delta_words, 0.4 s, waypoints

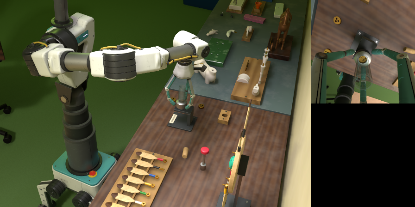R 117 979 1276, 0 100 0, -43 0 -90, 55, tips 0 -34 200, 29 17 199, -29 17 199. Base. Camera 1088, 0 61 79, 100 0 0

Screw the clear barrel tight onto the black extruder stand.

R away 1 ccw 56 open 1t500500500i500500500m500500500 B500500500
